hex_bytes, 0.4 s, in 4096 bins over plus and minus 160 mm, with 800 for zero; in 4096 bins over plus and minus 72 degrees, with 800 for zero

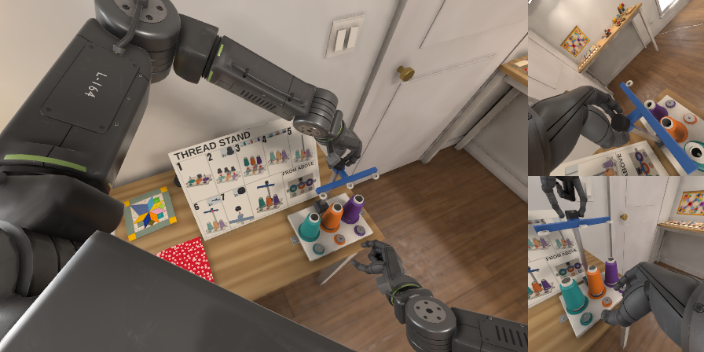R 230 585 169, -51 76 41, 62 0 78, 24, tips 12 13 104, 12 64 105, 5 36 63, -8 34 55, -18 33 50. L 186 476 360, -1 100 0, -94 -1 -34, 31, tips 12 -17 104, 21 -60 106, 5 -60 105, -8 -33 52, -18 -33 47. Base. Head 23 56. Camera 743, 0 83 56, 100 0 0

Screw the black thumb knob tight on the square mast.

800800800800800800B1F8008008008008008008008008008008008008008008008008008008008008007828038148007F57F18018007DE8018018018257FE810825800800800800800
